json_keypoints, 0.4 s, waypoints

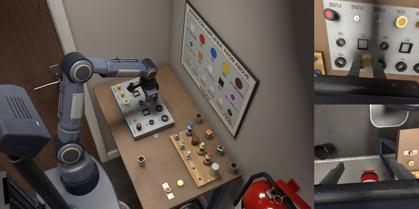R 329 -300 222, 0 0 -100, -3 100 0, 110. L 463 344 110, 0 0 -100, -2 100 0, 26. Camera 166 -464 1224, 23 56 -80, 92 -39 0
{"right": {"points": [328.9, -300.6, 341.9, 331.2, -365.0, 221.6, 327.6, -235.1, 222.2]}, "left": {"points": [462.8, 343.7, 229.9, 462.8, 366.8, 109.9, 463.9, 321.1, 109.9]}}

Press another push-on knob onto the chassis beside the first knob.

{"right": {"points": [328.8, -300.7, 341.9, 331.2, -365.1, 221.6, 327.6, -235.1, 222.2]}, "left": {"points": [381.5, 361.2, 224.8, 381.2, 371.5, 104.8, 381.7, 351.1, 104.8]}}
